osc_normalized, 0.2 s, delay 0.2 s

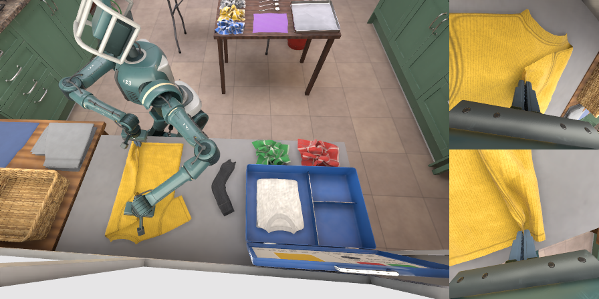R 248 147 810, 18 -16 -97, 72 -65 24, 2. L 414 472 819, 36 -32 -88, 66 -58 48, 3. Base. Camera 177 865 1725, -25 -39 -89, -78 62 -5

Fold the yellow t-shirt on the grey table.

[-0.001, -0.002, -0.001, 0.000, 0.000, 0.000, 0.97, -0.003, 0.001, -0.006, 0.000, 0.000, 0.000, 0.99, 0.000, 0.000, 0.000]
